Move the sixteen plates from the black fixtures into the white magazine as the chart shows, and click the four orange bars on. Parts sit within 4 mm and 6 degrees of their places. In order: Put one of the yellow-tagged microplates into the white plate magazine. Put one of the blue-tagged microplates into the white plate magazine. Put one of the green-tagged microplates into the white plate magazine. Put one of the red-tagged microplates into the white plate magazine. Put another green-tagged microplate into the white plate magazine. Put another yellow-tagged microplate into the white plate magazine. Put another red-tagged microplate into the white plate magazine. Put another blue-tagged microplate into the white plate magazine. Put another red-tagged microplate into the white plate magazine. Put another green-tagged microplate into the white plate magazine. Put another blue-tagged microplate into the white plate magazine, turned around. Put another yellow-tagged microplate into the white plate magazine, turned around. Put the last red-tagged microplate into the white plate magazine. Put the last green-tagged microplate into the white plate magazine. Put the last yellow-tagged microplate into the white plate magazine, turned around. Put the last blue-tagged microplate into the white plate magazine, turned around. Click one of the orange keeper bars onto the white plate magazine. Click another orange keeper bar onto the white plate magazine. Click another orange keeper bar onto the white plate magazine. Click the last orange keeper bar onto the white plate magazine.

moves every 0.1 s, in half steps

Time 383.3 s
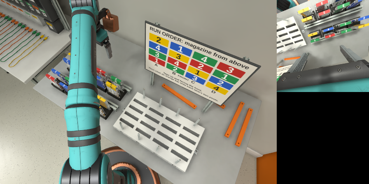C562 R450648384500600500420500560110

R500498497500500500460
R503508492500510500460
R504526484500524500460
R509552472500548500460
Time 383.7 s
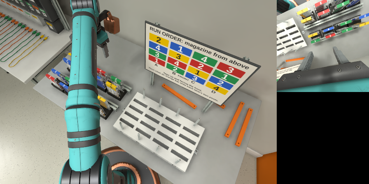C562 R451650383500600500424500565056

R510576462500574500463
R513590456500596500500
R514596455500608500500
R513594456501612499500
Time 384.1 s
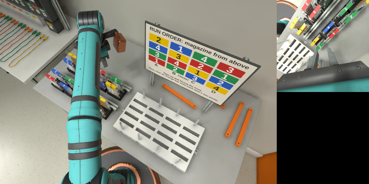C562 R453664376500600500465500594030

R514594458501612499500
R514598458501612499500
R516606456500610500500
R514612458500600500500
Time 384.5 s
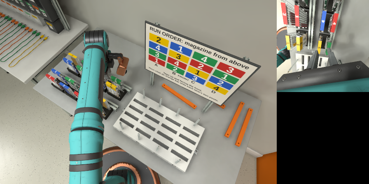C562 R454678371500600500518500598030

R512616460500582500500
R509606469500556500500
R506584480
R501554490
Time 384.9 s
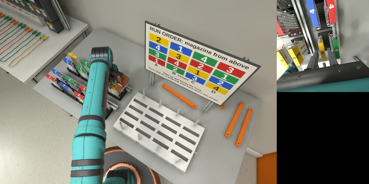C562 R456696366500600500553500585030

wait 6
R500496497
hold
hold
R500496497
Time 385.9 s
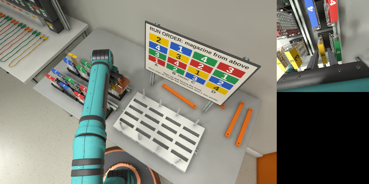C562 R456699366500600500554500584030

hold
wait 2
R500498497500500500471
hold
hold
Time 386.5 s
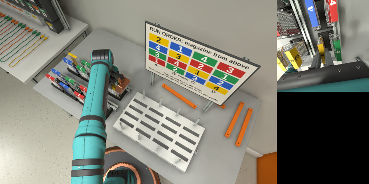C562 R456699365500600500554500584014

hold
R500492497
R500472497
R501446496
R507410490
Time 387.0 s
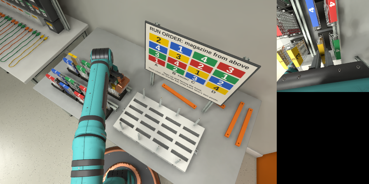C562 R456696365500600500554500584014

R517390480
R538392459
R561412437
R581444414
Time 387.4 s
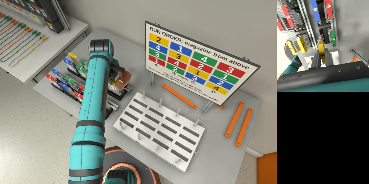C562 R461680361500600500554500584014

R594472402
R601490395
R604498392
R605502390
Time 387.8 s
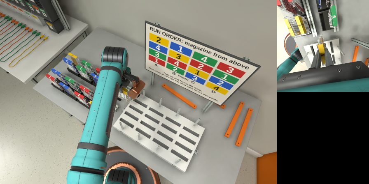C562 R476677345499600500554500584014

R605502390
R605504390
R604504392
R603504393
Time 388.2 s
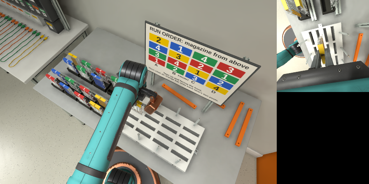C562 R492678328499600501554500584014

R600502393
R600504396
R600504396
R598506397
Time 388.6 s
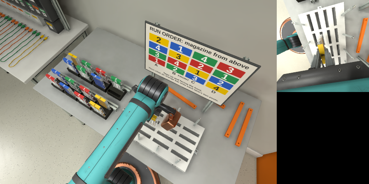C562 R506678314499600501554500584014

R598508397
R597510399
R597512399
R598514397
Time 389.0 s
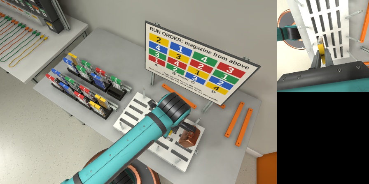C562 R523679296499600501554500584014

R598520397
R594528402
R584536414
R560540438
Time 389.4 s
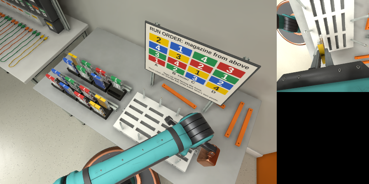C562 R536683283499600501554500584014

R536538462
R516526482
hold
hold
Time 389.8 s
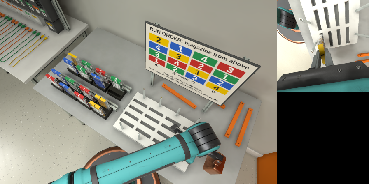C562 R542688277500600500554500584014

hold
R499500499
hold
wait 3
R499510499
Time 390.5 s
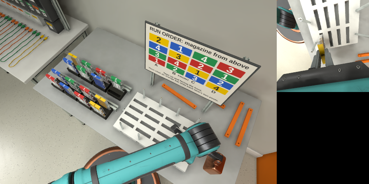C562 R542689277500600500554500584014

R496522499
R496538499
R497546500
R499542499
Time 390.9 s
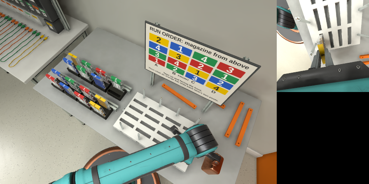C562 R542693277500600500554500584014

R499532499
R499518499
R499508499
hold
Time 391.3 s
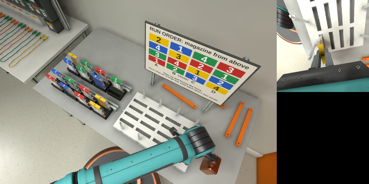C562 R542698277500600500554500584014

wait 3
R499500499
hold
hold
R499502499500500500516
hold
hold
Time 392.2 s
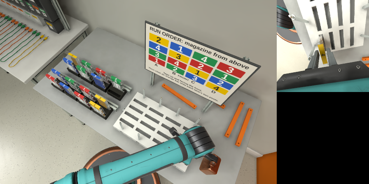C562 R542698277500600500554500584030

R499498499
R499486499
R497466500
R486446511
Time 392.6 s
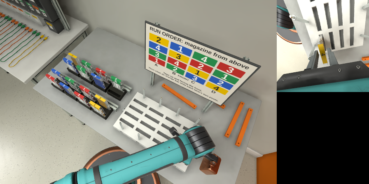C562 R542697277500600500554500584030

R464434529
R436438552
R410452572
R395468584
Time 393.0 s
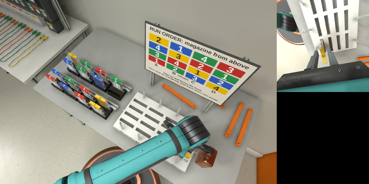C562 R534688284501600500554500584030

R389484590
R388492591
R389496590
R392498590
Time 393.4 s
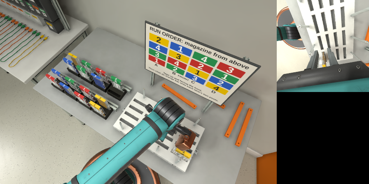C562 R517686298501600499554500584030

R393498588
R392500590
R390500591
R388500591
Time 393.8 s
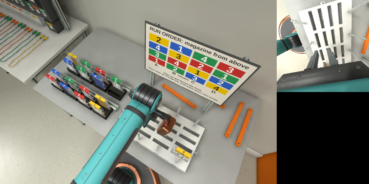C562 R501685312501600499554500584030

R385500594
R383500595
R382500600
R380500601
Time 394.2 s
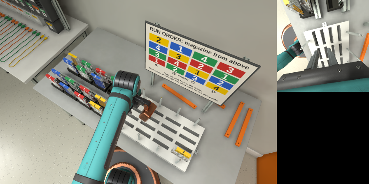C562 R483685327501600499554500584030

R378500601
R378500601
R376500602
R376500602
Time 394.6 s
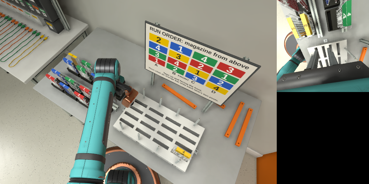C562 R465685343501600499554500584030

R376500602
R376500600
R376500600
R378500601
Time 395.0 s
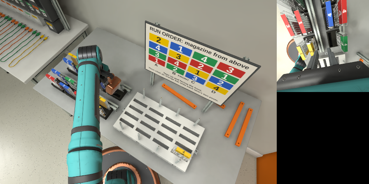C562 R446685359501600499554500584030

R378502601
R378502601
R379504600
R379504600
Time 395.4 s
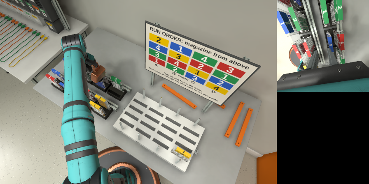C562 R427686376501600500554500584030

R379506600
R380508601
R380510601
R380516601
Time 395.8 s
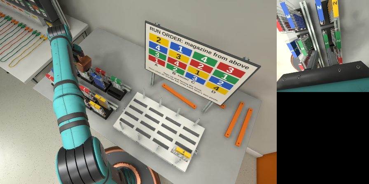C562 R408687392501600500554500584030

R381520598
R392530587
R410542572
R439550549
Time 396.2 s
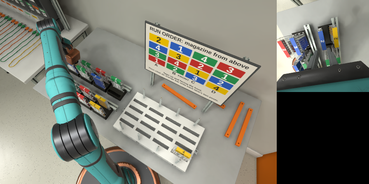C562 R391691406501600499554500584030

R466550528
R486540511
R496524501
hold
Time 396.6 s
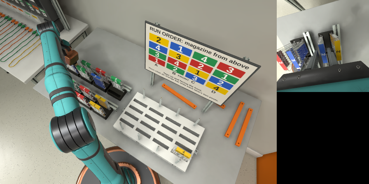C562 R386699410500600500554500584030

hold
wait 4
R503496497
R503494497
hold
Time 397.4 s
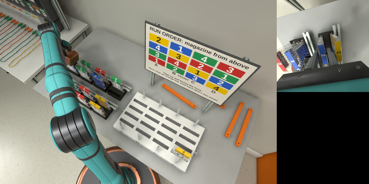C562 R386699410500600500554500584030

hold
hold
hold
R500498497500500500471
hold
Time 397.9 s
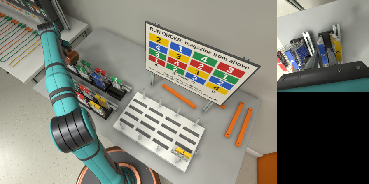C562 R387699410500600500554500584024

hold
hold
R500484497
R500462497
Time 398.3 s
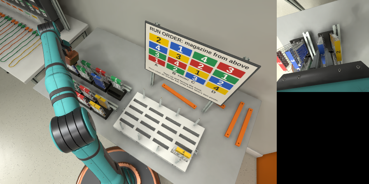C562 R386698410500600500554500584014

R500428497
R501392496
R504366493
R510352490
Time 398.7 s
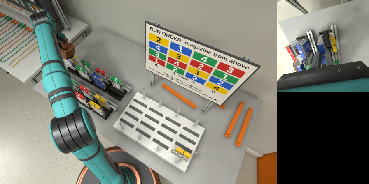C562 R387685410500600500554500584014

R524354479
R543362466
R564382448
R587408431
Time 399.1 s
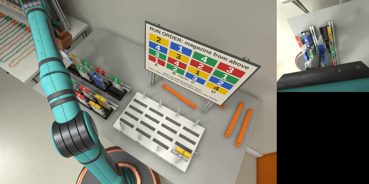C562 R393662405500600500554500584014

R602440419
R615470412
R619492407
R621506406
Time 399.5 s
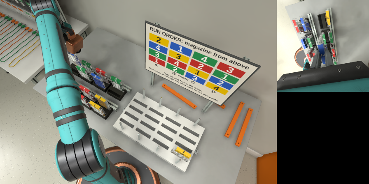C562 R409657393500600500554500584014

R619514407
R618516406
R619516407
R619516405
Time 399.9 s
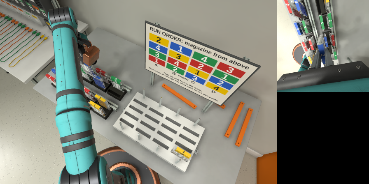C562 R430660377500600500554500584014

R621518406
R619518407
R619518407
R619516407
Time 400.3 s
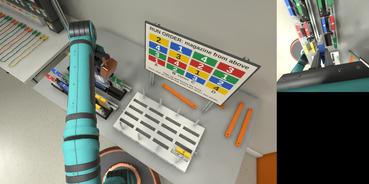C562 R449663363499600500554500584014

R621516406
R621516406
R619518407
R619518407
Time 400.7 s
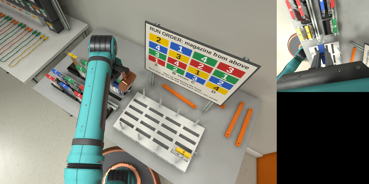C562 R467666348499600500554500584014

R619518407
R619518407
R619518407
R619518407
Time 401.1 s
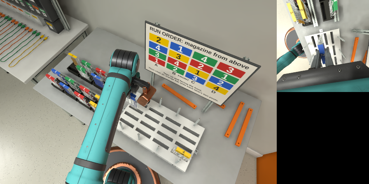C562 R486670334499600500554500584014

R619518407
R619518407
R619518407
R619516407
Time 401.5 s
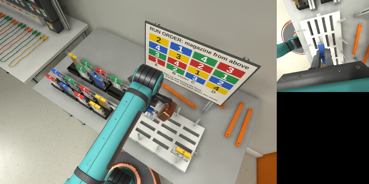C562 R505673319499600501554500584014

R619516407
R619518407
R621518409
R621518409
